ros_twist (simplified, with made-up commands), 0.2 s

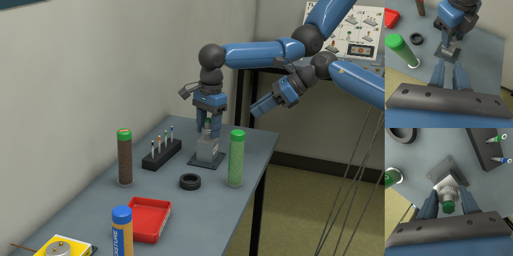R 580 -11 95, 0 0 -100, 64 -76 0, 47. L 447 12 172, 76 -10 -64, -13 -99 0, 22. Camera 690 1225 651, -5 -91 -40, -100 4 3

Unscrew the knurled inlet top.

right_twist: {linear: {x: -0.003, y: -0.001, z: -0.002}, angular: {x: 0.00, y: 0.01, z: 0.02}}
right_gripper: {position: 0.008}
left_twist: {linear: {x: 0.000, y: 0.000, z: 0.000}, angular: {x: 0.00, y: 0.00, z: 0.00}}
left_gripper: {position: 0.022}
